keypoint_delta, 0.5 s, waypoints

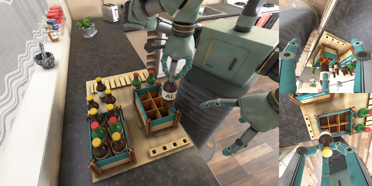R 110 294 361, 0 100 0, 38 0 93, 18, tips 0 -14 146, 17 10 146, -14 8 146. L 257 365 213, -24 94 23, -27 17 -95, 142, tips 0 82 147, 71 -41 147, -71 -40 147. Base. Camera 607, -1 72 69, 100 2 0

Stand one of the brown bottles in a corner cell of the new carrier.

R509530494499499497502499505t500526482i465478472m533483473 L499500501500500499500500499t500500500i501500500m500500500 B500500500
